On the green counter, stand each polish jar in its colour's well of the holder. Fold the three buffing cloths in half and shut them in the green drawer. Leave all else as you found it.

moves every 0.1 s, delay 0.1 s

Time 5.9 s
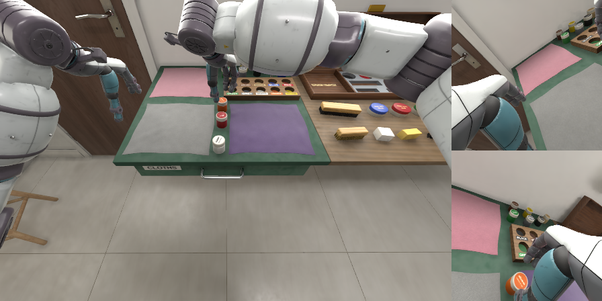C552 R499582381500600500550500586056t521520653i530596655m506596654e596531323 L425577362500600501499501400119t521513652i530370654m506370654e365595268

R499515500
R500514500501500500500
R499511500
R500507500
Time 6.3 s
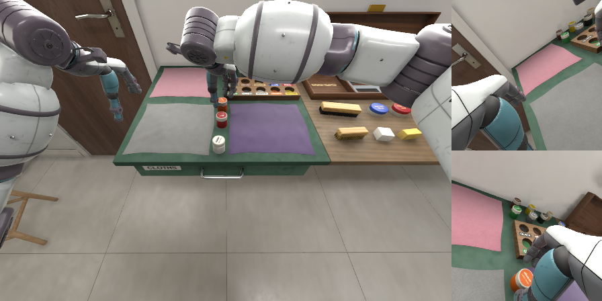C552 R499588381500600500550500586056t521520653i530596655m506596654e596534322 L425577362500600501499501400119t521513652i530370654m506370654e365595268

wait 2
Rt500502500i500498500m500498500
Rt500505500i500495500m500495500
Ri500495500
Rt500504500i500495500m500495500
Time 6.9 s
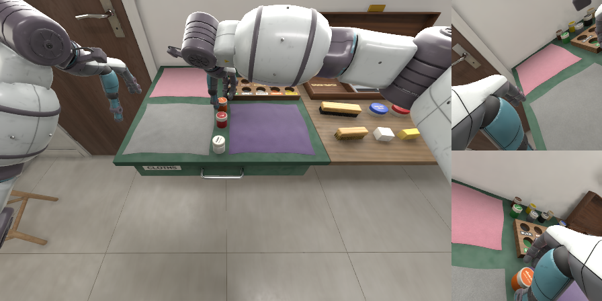C552 R499589381500600501550500586053t522521653i530594655m506595654e596535322 L425577362500600501499501400119t521513652i530370654m506370654e365595268

Rt500503500i500495500m500495500
Rt500503500i500495500m500495500
Rt500503500i500495500m500495500
Rt500503500i500495500m500495500
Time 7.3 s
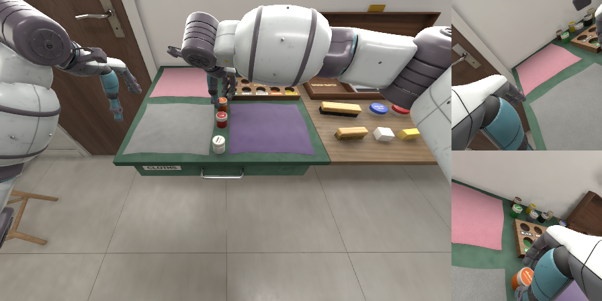C552 R499589381500600501550500586042t522526653i530588655m506588654e596535322 L425577362500600501499501400119t521513652i530370654m506370654e365595268

Rt500504500i500495500m500495500
Ri500494500m500495500
Rt500499500i500494500m500495500
Ri500499500m500495500
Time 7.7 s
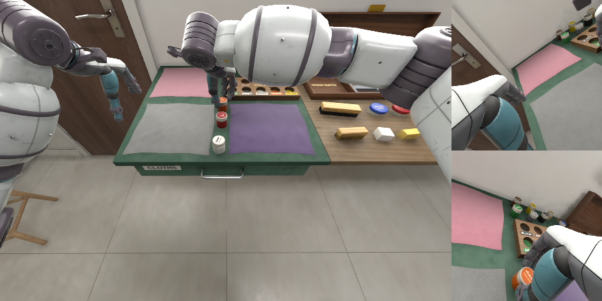C552 R499589381500600501550500586033t522529653i530582655m506582654e596535322 L425577362500600501499501400119t521513652i530370654m506370654e365595268

Rm500495500
Rt500507499i500496499m500500499
Rt501513498i500492498m500500499
Rt500511498i500494498
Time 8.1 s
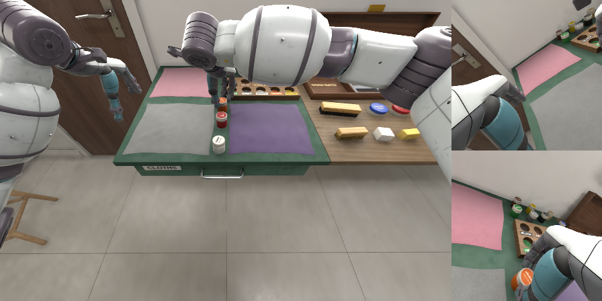C552 R499589381500600501550500586032t522527653i530580655m506578655e596534322 L425577362500600501499501400119t521513652i530370654m506370654e365595268

Rt501510498i500494498m500498499
Rt501510498i500493498
Rm500497499
hold
Rt501510498i499492498
Rt501511498
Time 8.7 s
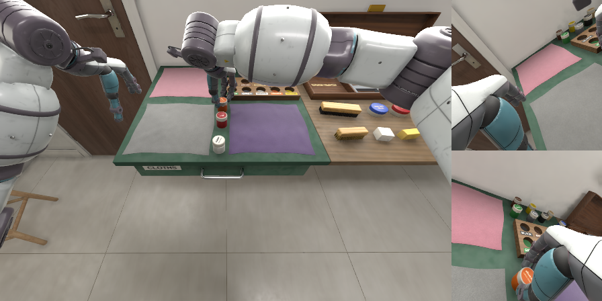C552 R499589381500600500550500586030t521529653i530579654m506580654e596535322 L425577362500600501499501400119t521513652i530370654m506370654e365595268

R500497500
R500491500
R500483500t501512498i500491498m500497499
R501475501
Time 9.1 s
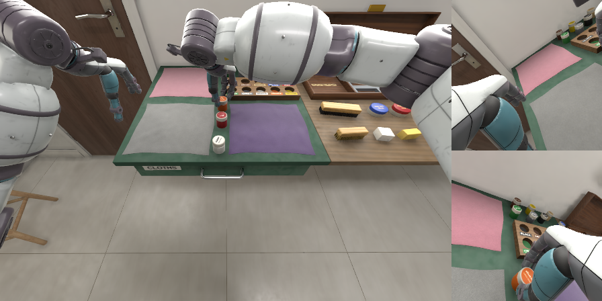C552 R499587381500600501550500586030t521529653i529580655m506580654e596534322 L425577362500600501499501400119t521513652i530370654m506370654e365595268

R509472504t501513498m500496499
R521475510t501514497i500490497
R533484516
R540492519
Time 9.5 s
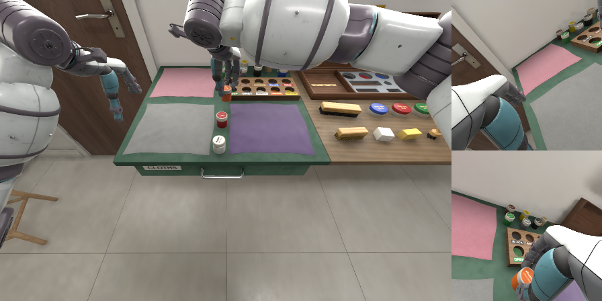C552 R504577384500600501550499587029t521530653i530579655m505580654e599529322 L425577362500600501499501400119t521513652i530370654m506370654e365595268

R542499520
R542500520
R542500520
R543500520
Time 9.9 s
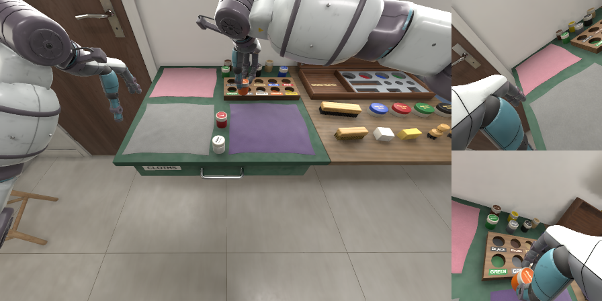C552 R520576392500600500550500587029t521530653i530579655m505580654e609528317 L425577362500600501499501400119t521513652i530370654m506370654e365595268

R543500520
R542500520
R542500520
R541500519
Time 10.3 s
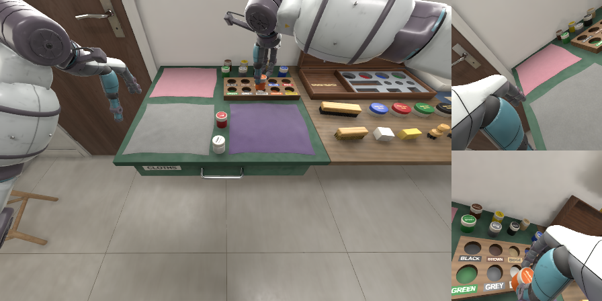C552 R537576400500600500550500587029t521530653i530579655m505580654e619528311 L425577362500600501499501400119t521513652i530370654m506370654e365595268

R538503517
R532507514
R522512510
R512513506
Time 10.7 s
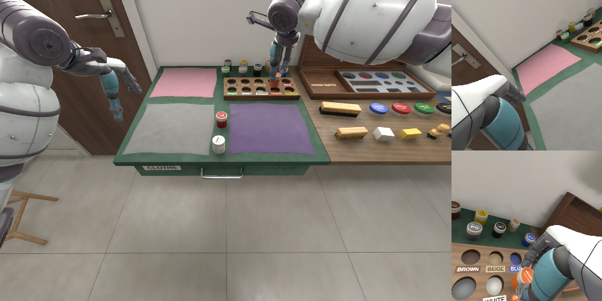C552 R552578407500600500550500586029t521530653i530579655m505580654e625529307 L425577362500600501499501400119t521513652i530370654m506370654e365595268

R504510503
R500505501
hold
hold
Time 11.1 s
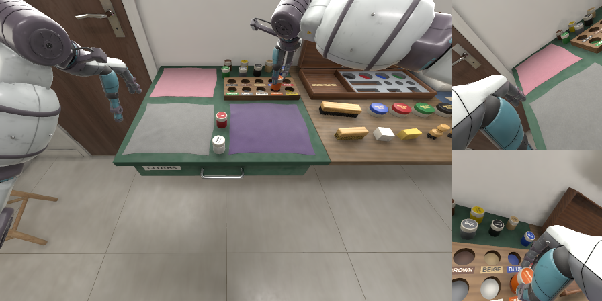C552 R554582408500600500550500586029t521530653i530579655m505580654e627531306 L425577362500600501499501400119t521513652i530370654m506370654e365595268

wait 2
R500502499
R501504499
R501505499
R501505500
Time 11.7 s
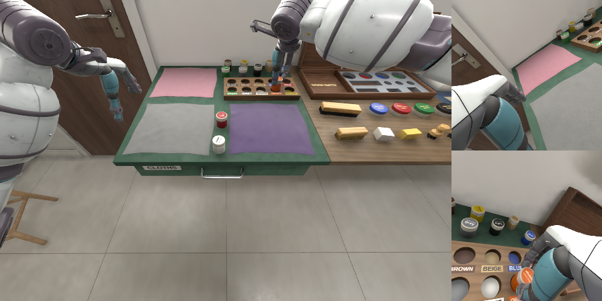C552 R554583408500600500550500586029t521530653i530579655m505580654e627532306 L425577362500600501499501400119t521513652i530370654m506370654e365595268

R500505500
R500505500
R500504500
R500504500
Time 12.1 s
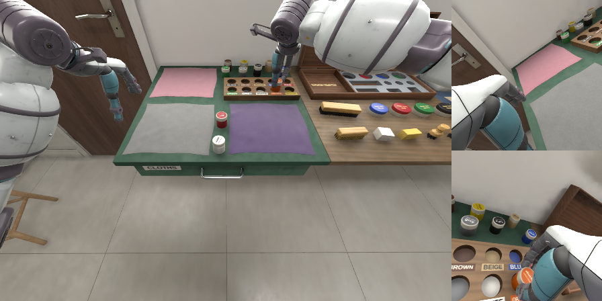C552 R554585407500600500550500586029t521530653i530579655m505580654e627533306 L425577362500600501499501400119t521513652i530370654m506370654e365595268

R500504500t502513497i499490497
R500505500
R500505500
R500505500
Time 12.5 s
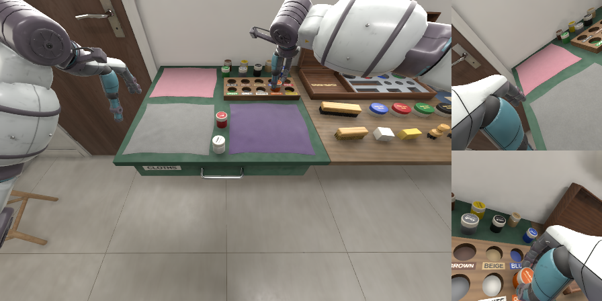C552 R554587408500600500550500586029t522530653i530579655m505579654e627533306 L425577362500600501499501400119t521513652i530370654m506370654e365595268

R500504500
R500505500
R500500500
hold
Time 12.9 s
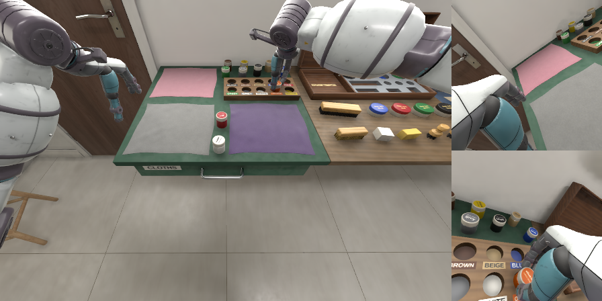C552 R554587408500600501550499586029t522529653i529579655m505579654e627534306 L425577362500600501499501400119t521513652i530370654m506370654e365595268

hold
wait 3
Rt501513498i500491498m501497499
Rt500506499i500496499m500499499
Rt500499500i500501500m499500500
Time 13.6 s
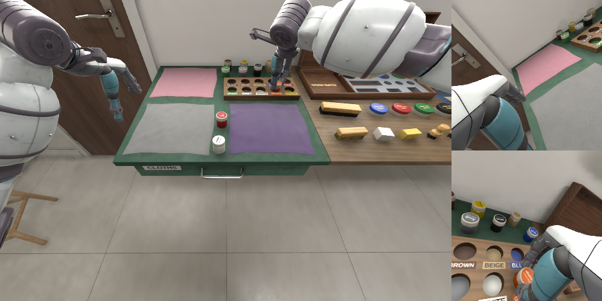C552 R554587408500600501550500586030t522529653i530579655m506579654e627534306 L425577362500600501499501400119t521513652i530370654m506370654e365595268

Rm500501500
Rt500499500i500501500m500501500
Ri500501500m500501500
Rt500498500i500502500m500502500
Rt500495500i500507500m500506500
Rt500495500i500508500m500508500
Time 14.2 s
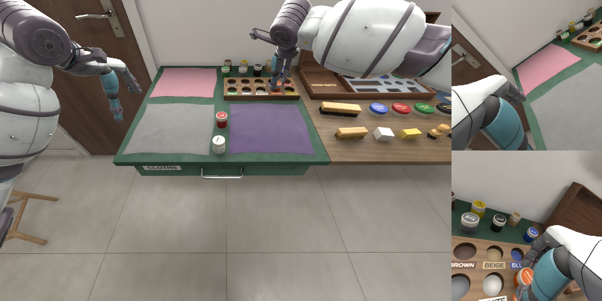C552 R554587408500600500550500586035t522527653i530582655m505581654e627534306 L425577362500600501499501400119t521513652i530370654m506370654e365595268

Rt500497500
Rt500501500
Rt500503500
Rt500503500m501501500
hold
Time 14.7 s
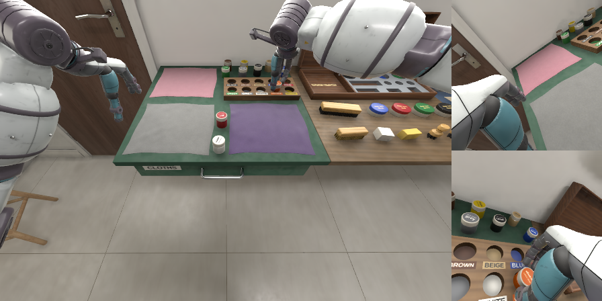C552 R554587408500600500550500586044t522525653i530589655m505589654e627534306 L425577362500600501499501400119t521513652i530370654m506370654e365595268

hold
R500495500t500501500
R499488499
R498480497
R495477493t500498500i500502500m500502500
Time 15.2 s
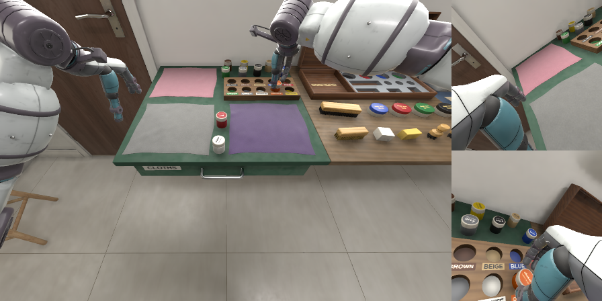C552 R554584407500600500550500586043t522526653i530589655m506590654e627533306 L425577362500600501499501400119t521513652i530370654m506370654e365595268

R488481484t500495500i500505500m500505500
R480489474t500493500i500507500m500507500
R473495466i500505500m500505500
R470498462
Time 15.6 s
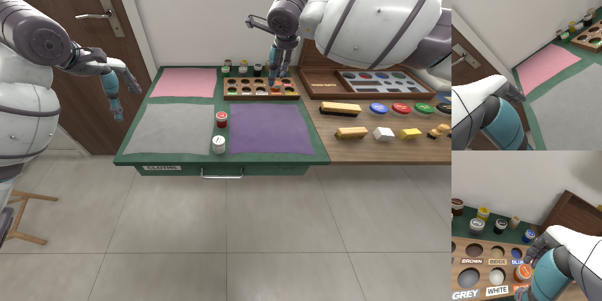C552 R548578400500600501550499586053t522521653i530595655m506595654e627530306 L425577362500600501499501400119t521513652i530370654m506370654e365595268

R469499459
R469500459
R469499459
R468500459
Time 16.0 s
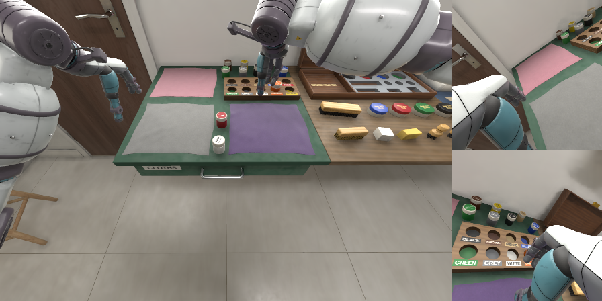C552 R536577384500600502550499586056t522520653i530596655m506596654e626530306 L425577362500600501499501400119t521513652i530370654m506370654e365595268

R468499459
R468499459e487488509
R468499459e484467509
R469499459e481459509
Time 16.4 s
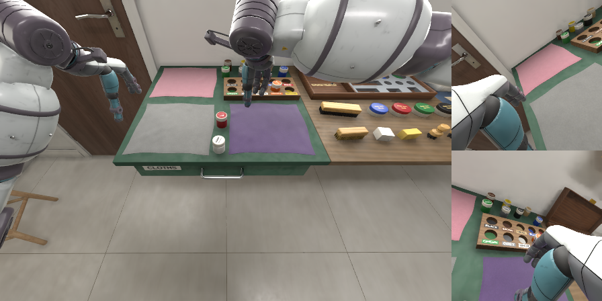C552 R523577367499600502550499586056t522520653i530596655m506596654e622529309 L425577362500600500499500400119t521513652i530370654m506370654e365595268

R468498459e477456509
R468499459498500500500e473455509
R468498460e470451507
R469499460e466461508
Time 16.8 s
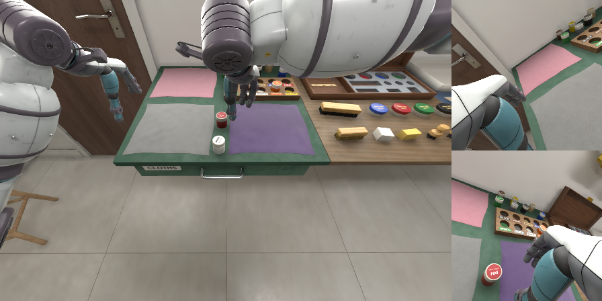C552 R511577351499600501550499586057t522520653i530596655m506596654e613512313 L425578362500600501499501400119t521513652i530370654m506370654e365595268

R472500462e470478509
R474501466e469480508
R481510473e472483506
R485512482e478487505
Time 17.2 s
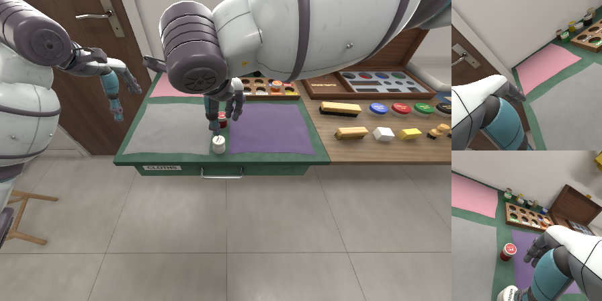C552 R500577336499600501550500587057t522520653i530596655m506596654e601500316 L425577362500600500499500400119t521513652i530370654m506370654e365595268

R492516490e487500505
R496515495
R499509499
hold
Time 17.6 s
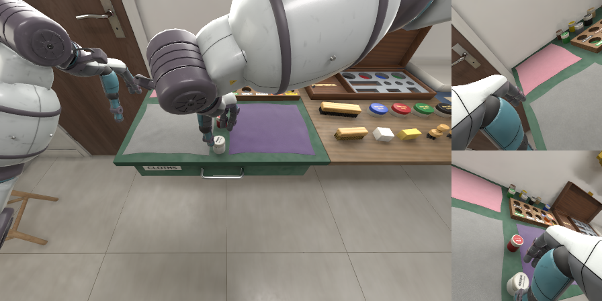C552 R497583332500600500550500586057t522520653i530596655m506596654e594498318 L425578362500600501499501400119t521513652i530370654m506370654e365595268

hold
R500500499
hold
R500503500
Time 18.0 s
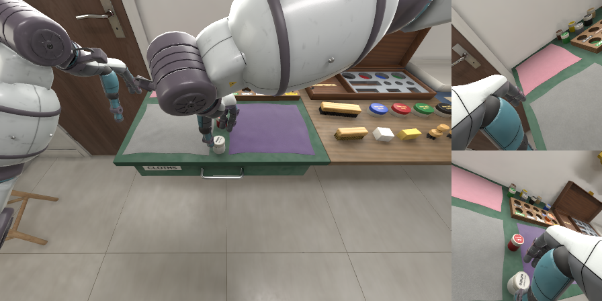C552 R497584332499600500550500587057t522520653i530596655m506596654e594499318 L425578362500600501499501400119t521513652i530370654m506370654e365595268

R500508501
R500513500
R500515500500500499500
R500511500
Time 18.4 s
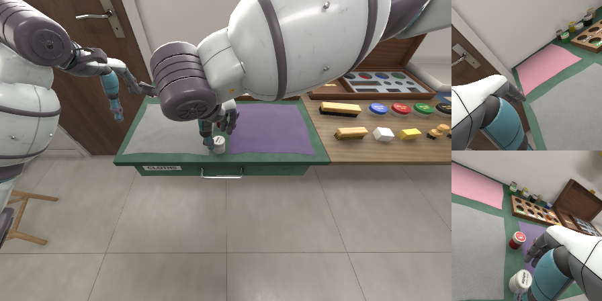C552 R497587332500600500550500587057t522520653i530596655m506596654e593501319 L425578362500600501499501400119t521513652i530370654m506370654e365595268

R500506500
hold
hold
Rt500503500i500498500m500498500
Rt500507500i500494500m500495500
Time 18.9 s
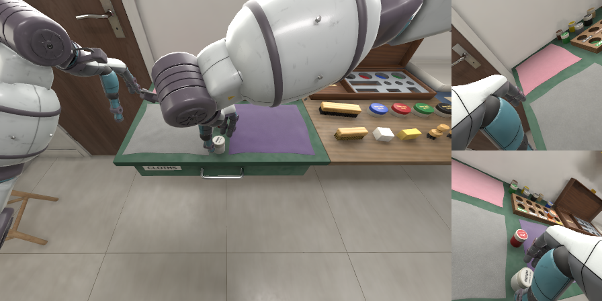C552 R497590332500600500550500587056t522520653i530596655m506596654e592502320 L425577362500600501499501400119t521513652i530370654m506370654e365595268

Rt500506500
Rt500505500i500494500m500495500
Rt500503500i500494500m500495500
Rt500503500i500494500m500495500
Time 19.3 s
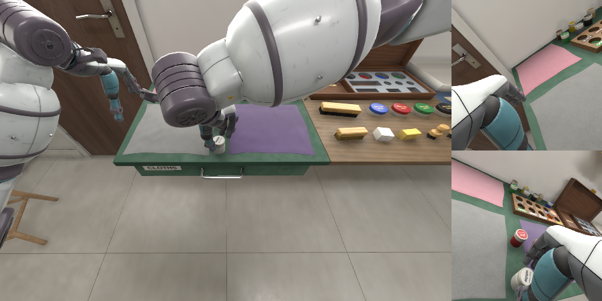C552 R497590332500600500550500587044t522526653i530589655m506591654e593502320 L425578362500600501499501400119t521513652i530370654m506370654e365595268

Rt500503500i500494500m500495500
Rt500499500i500494500m500495500
Ri500494500m500495500
Ri500494500m500495500
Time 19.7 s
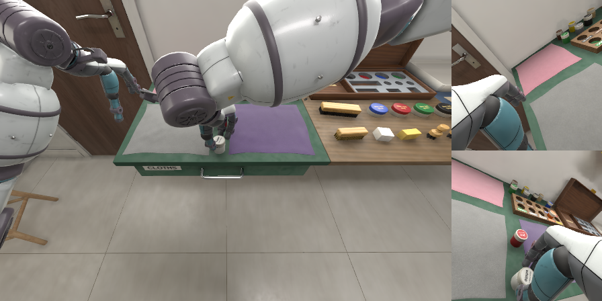C552 R497589332500600500550500587036t522527653i530582655m506584654e593502320 L425578362500600501499501400119t521513652i530370654m506370654e365595268

Ri500494500m500495500
Ri500499499m500495500
R500500500m500495500
Rm500495500
